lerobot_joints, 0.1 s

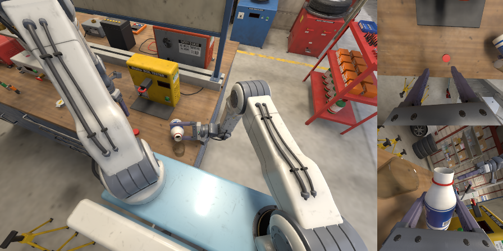R joints -29 80 94 101 82 -56, 556 235 83, -29 95 -13, 42 25 87, 64. L joints 51 31 118 0 30 136, 518 480 164, 0 0 -100, 13 -99 0, 56. Torso joints 839. Camera 226 26 707, 52 20 -83, 36 -93 0
{"right_j1.pos": -28.6, "right_j2.pos": 80.1, "right_j3.pos": 94.1, "right_j4.pos": 100.8, "right_j5.pos": 81.6, "right_j6.pos": -55.8, "right_grip.pos": 80, "left_j1.pos": 51.2, "left_j2.pos": 31.2, "left_j3.pos": 118.4, "left_j4.pos": 0.3, "left_j5.pos": 30.4, "left_j6.pos": 136.2, "left_grip.pos": 70, "t1.pos": 838.5}

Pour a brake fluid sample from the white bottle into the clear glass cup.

{"right_j1.pos": -28.6, "right_j2.pos": 80.6, "right_j3.pos": 93.6, "right_j4.pos": 101.2, "right_j5.pos": 82.0, "right_j6.pos": -58.7, "right_grip.pos": 73, "left_j1.pos": 51.2, "left_j2.pos": 31.3, "left_j3.pos": 118.4, "left_j4.pos": 0.3, "left_j5.pos": 30.3, "left_j6.pos": 136.2, "left_grip.pos": 70, "t1.pos": 838.6}
